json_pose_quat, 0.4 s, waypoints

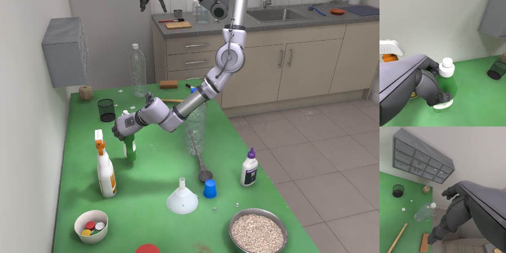R 480 -204 511, 0 0 -100, 100 0 0, 96, tips 15 -12 123, 26 105 124, 5 106 125, -16 106 122, -40 102 103. L 433 391 186, 27 -55 -79, -90 -43 0, 39, tips 14 -20 124, 23 -72 126, 5 -74 126, -13 -73 122, -33 -69 109. Base. Camera -27 1379 891, 17 -82 -55, -98 -20 0
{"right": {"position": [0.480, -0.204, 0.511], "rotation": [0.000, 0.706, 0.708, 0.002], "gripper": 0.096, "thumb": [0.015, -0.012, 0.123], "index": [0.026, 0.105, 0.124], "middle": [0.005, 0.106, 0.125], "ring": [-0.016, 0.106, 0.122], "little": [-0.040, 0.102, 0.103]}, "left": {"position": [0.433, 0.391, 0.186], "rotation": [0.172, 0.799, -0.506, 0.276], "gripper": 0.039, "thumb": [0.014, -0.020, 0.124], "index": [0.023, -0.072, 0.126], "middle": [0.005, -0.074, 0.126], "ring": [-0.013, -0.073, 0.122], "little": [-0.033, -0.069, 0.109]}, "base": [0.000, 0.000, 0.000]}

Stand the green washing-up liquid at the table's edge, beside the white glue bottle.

{"right": {"position": [0.480, -0.203, 0.510]}, "left": {"position": [0.276, 0.394, 0.232], "rotation": [0.214, 0.709, -0.625, 0.248], "gripper": 0.024, "thumb": [0.018, -0.052, 0.114], "index": [0.022, -0.055, 0.121], "middle": [0.005, -0.064, 0.122], "ring": [-0.013, -0.067, 0.121], "little": [-0.033, -0.068, 0.109]}}
